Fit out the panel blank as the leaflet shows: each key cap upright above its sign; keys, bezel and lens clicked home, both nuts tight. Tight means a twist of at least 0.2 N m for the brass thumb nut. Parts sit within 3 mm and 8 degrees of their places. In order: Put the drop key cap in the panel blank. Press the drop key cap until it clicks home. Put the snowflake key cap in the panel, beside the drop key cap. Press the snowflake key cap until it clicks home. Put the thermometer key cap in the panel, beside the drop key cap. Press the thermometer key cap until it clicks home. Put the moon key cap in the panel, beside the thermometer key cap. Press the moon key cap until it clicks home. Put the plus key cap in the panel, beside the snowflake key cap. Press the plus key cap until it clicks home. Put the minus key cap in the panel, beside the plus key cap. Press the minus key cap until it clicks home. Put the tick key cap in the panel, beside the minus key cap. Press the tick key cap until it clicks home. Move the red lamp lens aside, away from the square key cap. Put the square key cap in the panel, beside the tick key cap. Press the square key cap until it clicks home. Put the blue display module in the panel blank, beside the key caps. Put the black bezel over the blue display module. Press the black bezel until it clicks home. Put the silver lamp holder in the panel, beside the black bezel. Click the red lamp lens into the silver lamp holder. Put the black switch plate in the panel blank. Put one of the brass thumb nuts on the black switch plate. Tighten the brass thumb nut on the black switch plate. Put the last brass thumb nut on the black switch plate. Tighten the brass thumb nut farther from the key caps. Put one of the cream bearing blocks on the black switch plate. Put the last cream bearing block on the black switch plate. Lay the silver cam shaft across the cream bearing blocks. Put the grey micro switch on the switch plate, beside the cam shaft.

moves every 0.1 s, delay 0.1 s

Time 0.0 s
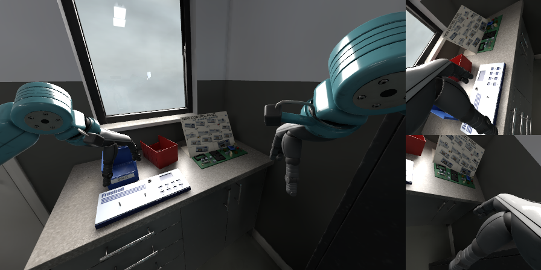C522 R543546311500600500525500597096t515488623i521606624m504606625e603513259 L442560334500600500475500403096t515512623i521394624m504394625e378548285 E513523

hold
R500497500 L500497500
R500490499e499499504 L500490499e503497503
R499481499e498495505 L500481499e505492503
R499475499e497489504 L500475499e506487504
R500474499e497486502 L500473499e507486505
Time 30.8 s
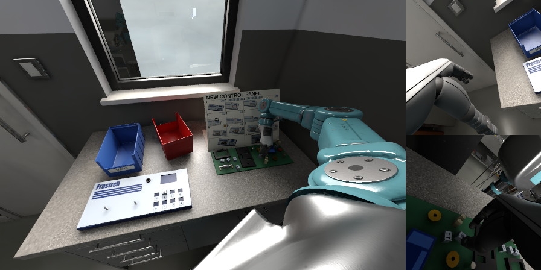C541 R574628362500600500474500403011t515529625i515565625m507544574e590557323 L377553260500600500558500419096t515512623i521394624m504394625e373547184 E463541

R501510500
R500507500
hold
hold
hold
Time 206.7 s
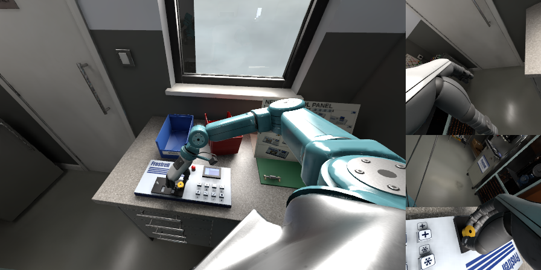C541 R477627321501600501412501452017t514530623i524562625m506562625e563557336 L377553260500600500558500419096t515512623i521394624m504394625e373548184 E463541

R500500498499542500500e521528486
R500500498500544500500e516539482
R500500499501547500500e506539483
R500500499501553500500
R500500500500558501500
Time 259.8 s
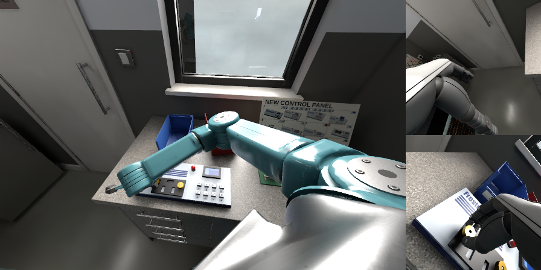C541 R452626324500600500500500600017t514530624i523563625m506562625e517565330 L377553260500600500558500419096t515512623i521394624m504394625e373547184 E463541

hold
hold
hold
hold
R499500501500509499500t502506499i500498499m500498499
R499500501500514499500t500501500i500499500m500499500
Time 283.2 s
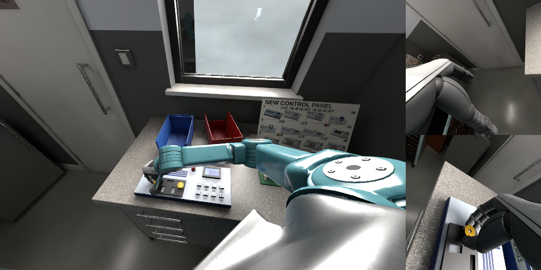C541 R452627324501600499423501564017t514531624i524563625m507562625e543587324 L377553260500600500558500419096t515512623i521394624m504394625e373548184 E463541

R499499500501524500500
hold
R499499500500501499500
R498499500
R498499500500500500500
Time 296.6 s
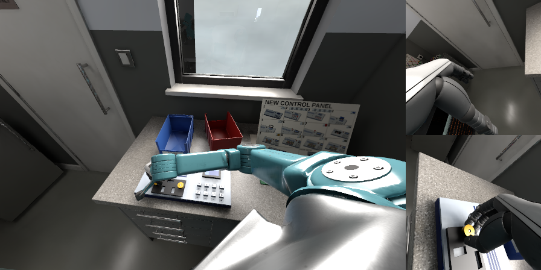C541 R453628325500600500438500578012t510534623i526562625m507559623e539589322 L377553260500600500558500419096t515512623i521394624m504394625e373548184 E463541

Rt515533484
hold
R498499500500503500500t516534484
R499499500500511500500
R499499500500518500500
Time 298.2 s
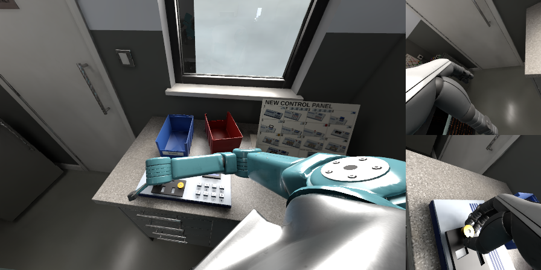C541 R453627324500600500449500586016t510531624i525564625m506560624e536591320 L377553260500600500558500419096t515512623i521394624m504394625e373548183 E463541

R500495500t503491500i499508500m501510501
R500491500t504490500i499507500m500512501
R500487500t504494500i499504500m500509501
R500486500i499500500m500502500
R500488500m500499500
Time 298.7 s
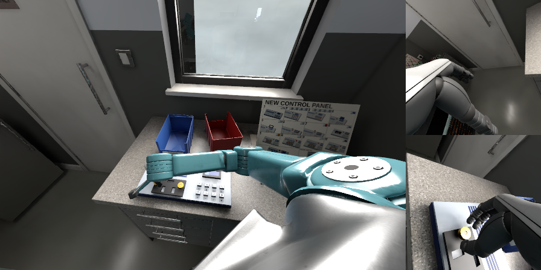C541 R453624325500600500446500584035t514522624i525572625m507572625e537590321 L377553260500600500558500419096t515512623i521394624m504394625e373548184 E463541

R500491500e498495505
R500495500t500501501
R500498500
hold
R500500500
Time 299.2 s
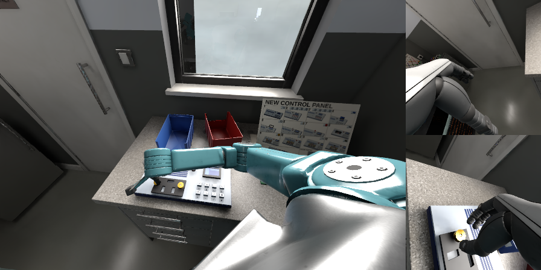C541 R453619324500600500446500584033t515523625i524571625m507571625e535588322 L377553260500600500558500419096t515512623i521394624m504394625e373548184 E463541

hold
Rt500499500i500502501m500499500
Rt500492501i498511502m499491496
Rt500479501i496523501m498479479
Rt500470499i494528499m499473459
Rt501472497i495525496m501481459
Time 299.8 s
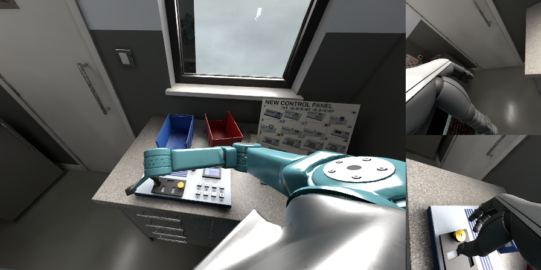C541 R453619325500600500446500584050t515505626i520592627m505550605e536588323 L377553260500600500558500419096t515512623i521394624m504394625e373548184 E463541

Ri495514497
Rm501500487
Rm500501494
Rt500499500
hold
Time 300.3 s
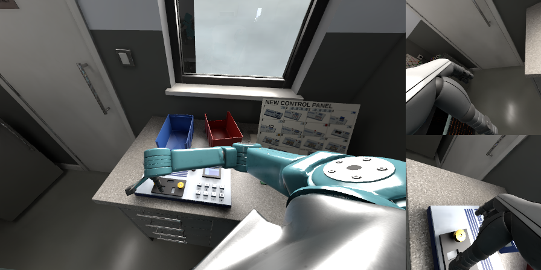C541 R453619325500600500446500584072t515487623i516605624m506544575e536588323 L377553260500600500558500419096t515512623i521394624m504394625e373548184 E463541

hold
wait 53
R505496500500501500500t500505502i500489502
R512493501500502500500t500510502i500484502
R524493503499503500500t500511501i500484501
R535495505498504499500t500512500i500488500
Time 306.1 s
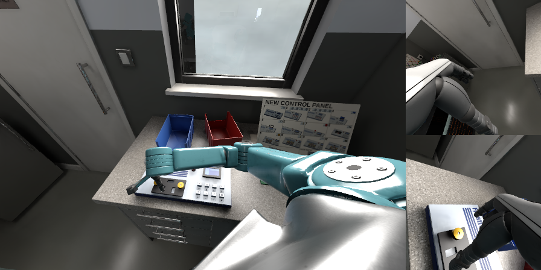C541 R456618325500600500448500585059t516494625i516593626m506544575e540587323 L377553260500600500558500419096t515512623i521394624m504394625e373548184 E463541

R546497507496506498500t500510500i500489500
R555499509495509497500t499511500i499488500
R560501512494510496500t500512500i500488500e553487502
R562501514494511496500t500510500i500489500e557481501
R563501514494512497500t500510500i500495500e559476497
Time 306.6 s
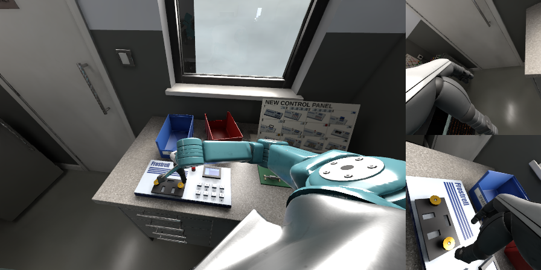C541 R484617329503600491460509591034t515511625i515576626m506544575e566583324 L377553260500600500558500419096t515512623i521394624m504394625e373548184 E463541

R563501513493512497500t500509500i500496500e560470493
R563501513493513497500t500498500e560461490
R563501512494514498500t501507499i501489498m500500498e558450487
R564501510495514499500t500502500i500499500m500500499e553436483
R564501508496514499500t500506500m500500501
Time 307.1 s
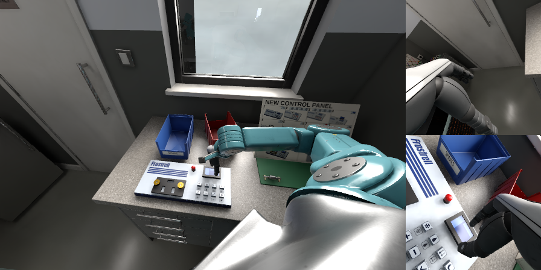C541 R514617334503598480481520596024t515517625i516569625m506544574e591566319 L377553260500600500558500419096t515512623i521394624m504394625e373548184 E463541

R564501506497515499500m500500501
R565500503498515499500e516413477
R565500501500515499500
R565500499501516500500
R565500495503516500500
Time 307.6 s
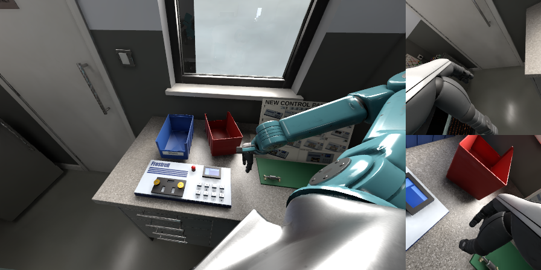C541 R552618335498597476510524597019t515523625i516570626m506544574e606517304 L377553260500600500558500419096t515512623i521394624m504394625e373548184 E463541

R565500493504515499500
R564500490505514498500
R563501489506514498500
R563501487506514497500
R563501486506513497500
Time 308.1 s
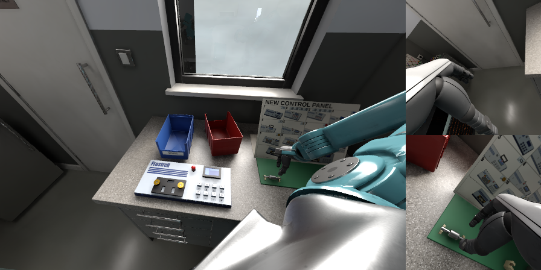C541 R586618330494599486536515592019t515523625i516570626m506544574e608505287 L377553260500600500558500419096t515512623i521394624m504394625e373548184 E463541

R563501486507512496500
R563501486506512496500
R560501488505510496500
R555503490504509497500
R544507494503507498500
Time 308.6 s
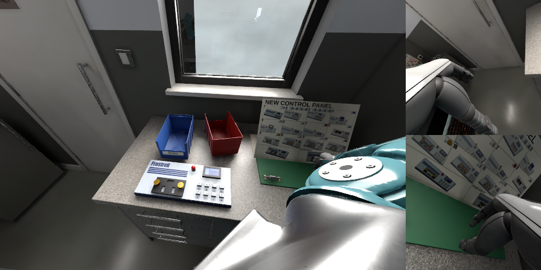C541 R615619323498600497554504584019t515523625i516570626m506544574e612505272 L377553260500600500558500419096t515512623i521394624m504394625e373548184 E463541

R532510497502505498500
R517507499
hold
hold
hold
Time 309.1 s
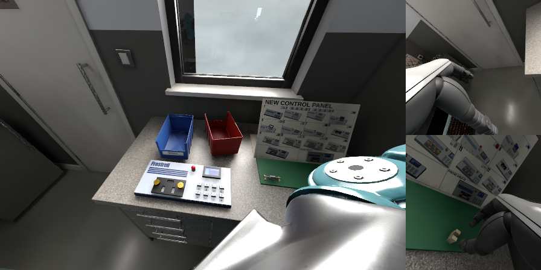C541 R630622321500600500560500580019t515523625i516570626m506544574e615510267 L377553260500600500558500419096t515512623i521394624m504394625e373548184 E463541

hold
R498505502
R496510504
R496514504
R496516502
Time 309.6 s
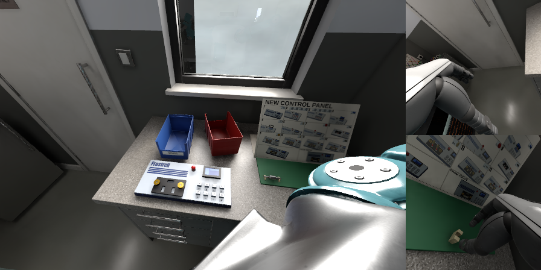C541 R629624322500600500560500580019t515523625i516570626m506544574e616512268 L377553260500600500558500419096t515512623i521394624m504394625e373548184 E463541

R498515501
R499513500e502509509
R500510500e501507508
R500507500e501506504
Re501503500
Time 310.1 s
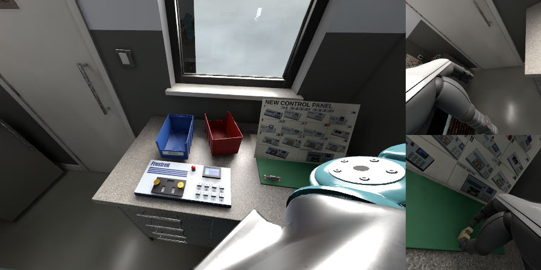C541 R628631323500600500560500580019t515523625i516570626m506544574e618518272 L377553260500600500558500419096t515512623i521394624m504394625e373548184 E463541

hold
hold
hold
Rt500506500i500495500
R500500500500499500500
Rt500506500i500494500
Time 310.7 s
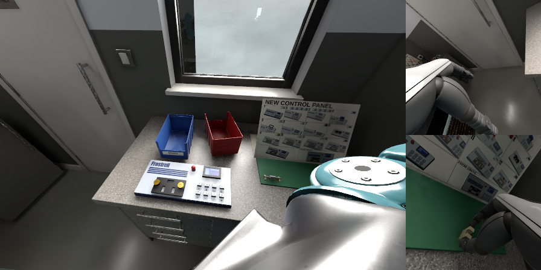C541 R628632323500600500560500580015t515525625i516568626m506544574e618519272 L377553260500600500558500419096t515512623i521394624m504394625e373548184 E463541

R501500500500501500500t500506500i500494500
R500500500500501500500t500501500i500498500
R500501500500499500500t500505498i500495498m500500499
R500501500500499500500t500510497i501490497m500500497
R500499500500501500500t501514496i502487496
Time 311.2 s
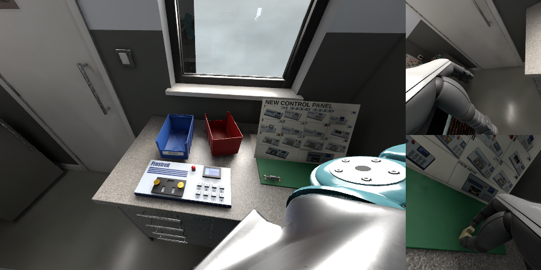C541 R628632323500600500559500580010t515529624i515564625m506544573e618519272 L377553260500600500558500419096t515512623i521394624m504394625e373548184 E463541

R500493500m500500497
R498485500t501514496i502487496m500500497
R492476500499499500500m500500497
R483470500499498501500m500500497
R467471503498497502500
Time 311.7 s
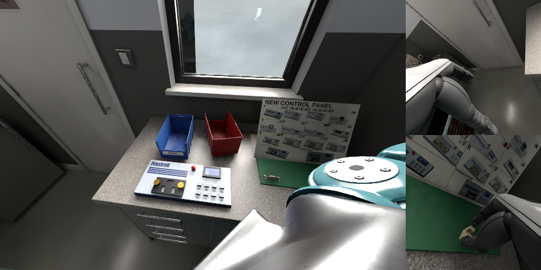C541 R624622323500600499559501581009t515530624i516563625m506544569e615510271 L377553260500600500558500419096t515512623i521394624m504394625e373548184 E463541

R452476506497496502500m500500497
R442486509495496503500
R438494511494495504500
R437499511493495505500m500500497
R437500511493495505500
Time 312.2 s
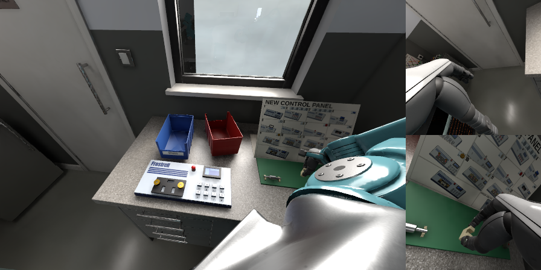C541 R598615327495600491553510584009t515530624i515563625m506544566e609502280 L377553260500600500558500419096t515512623i521394624m504394625e373548184 E463541

R436500511493494504500
R436500511494493503500m500501498
R435500508495494503500
R435500506496494503500
R435500503497494502500
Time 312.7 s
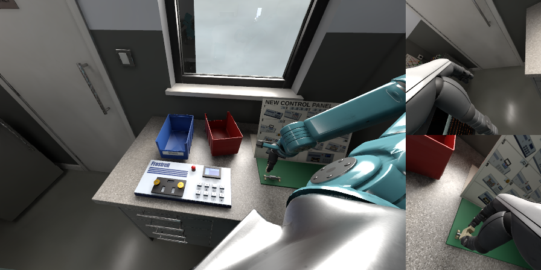C541 R560615332491597479542523588009t515530624i515563625m506545562e606515301 L377553260500600500558500419096t515512623i521394624m504394625e373548184 E463541

R435500501499494501500
R436500498501494501500
R438501495502494500500
R437501492503494499500e455593527
R436500490504494499500e438579524
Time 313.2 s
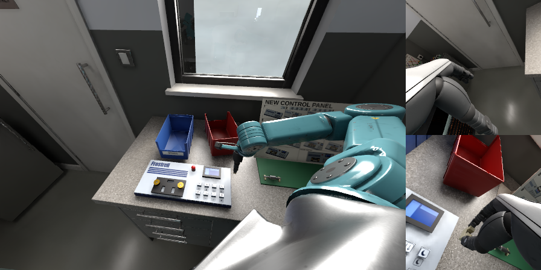C541 R527616331493597478532523592009t515530624i515563625m506545562e595559318 L377553260500600500558500419096t515512623i521394624m504394625e373548184 E463541

R440499488505494499500e433553522
R446500487505495499500e436522524
R448500487506496499500e435493530
R445500486506496499500e428478530
R441500485507495498500e422476522
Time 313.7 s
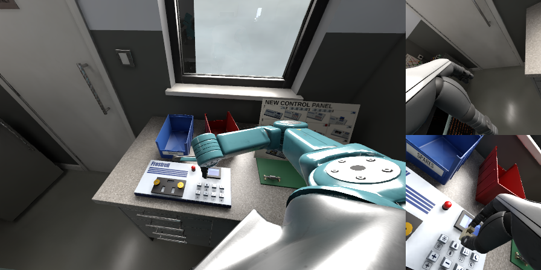C541 R500615326496599487525514596009t515530624i515563625m506545562e568572330 L377553260500600500558500419096t515512623i521394624m504394625e373548184 E463541

R439500484507495498500e421480511
R439502484507496499500e424483500
R441505486505496500500e432482493
R448509489504497500500e442480489
R462516493502498500500e458484489
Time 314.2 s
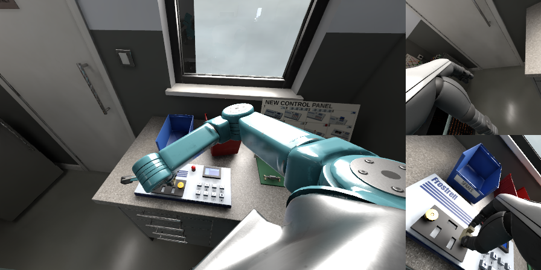C541 R466618320501600499517501598009t515530624i515563625m506545562e521559334 L377553260500600500558500419096t515512623i521394624m504394625e373548184 E463541

R476518496501498501500e475493491
R489511499
hold
hold
hold
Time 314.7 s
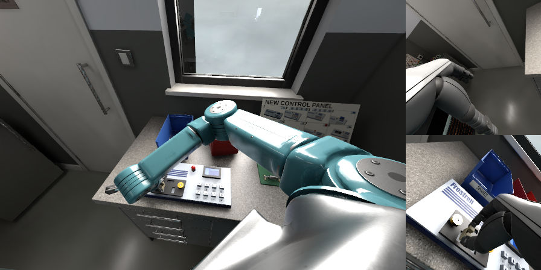C541 R459623319500600500516500599009t515530624i515563625m506545562e515557331 L377553260500600500558500419096t515512623i521394624m504394625e373548184 E463541

hold
R500502500501500500500
R499503499503500500500
R498505499
R499506500
R500506500
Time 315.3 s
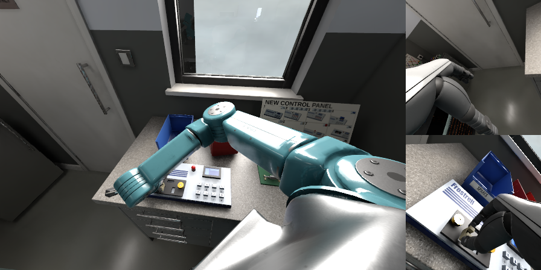C541 R459625319500600502516498599009t515530624i515563625m506545562e514558330 L377553260500600500558500419096t515512623i521394624m504394625e373548184 E463541

R501506500
R500505500
hold
hold
hold
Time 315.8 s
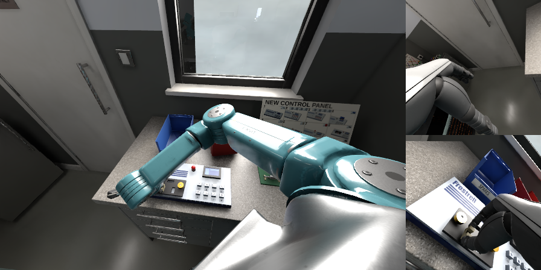C541 R459626319500600502516498599009t515530624i515563625m506545562e513559330 L377553260500600500558500419096t515512623i521394624m504394625e373548184 E463541

R500500500t501508498i501492498
R500501500t500501500i500499500
Rt500499500i500501500
R500500500t500498500i500501500
R500499500t500498500i500502500
R500498500t500498500i500502500
R500492500t500497500i500504500
R502485500m500499503e499484504
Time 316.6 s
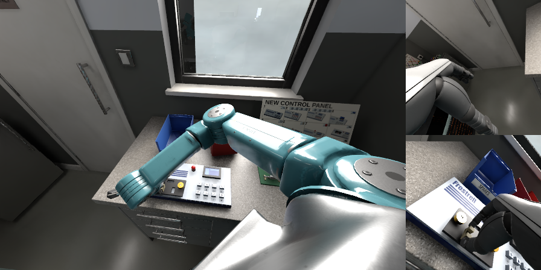C541 R459626319500600502516498599014t515527624i515566626m506545562e514559330 L377553260500600500558500419096t515512623i521394624m504394625e373548184 E463541

R514482502m500498507e507476509
R530483506499500500500m500498508e523480514
R547489510497501500500m500499507e542488518
R558495512495502500500m500500502e556492519
R563499514494502500500m500500502e566493515
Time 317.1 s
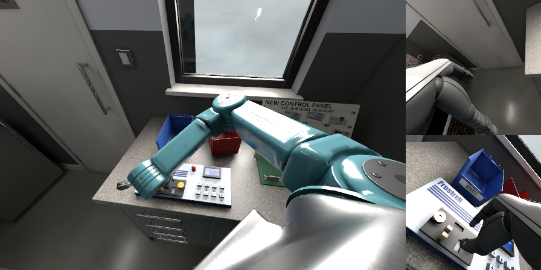C541 R474618321499600500516500599017t515524624i515570626m507543571e530550338 L377553260500600500558500419096t515512623i521394624m504394625e373548184 E463541

R564500515494502500500m500500502e575492510
R565500515493502500500e581491501
R566500515493502500500m500500502e586490491
R566500515493502501500m500501502e590494477
R565500515493502501500
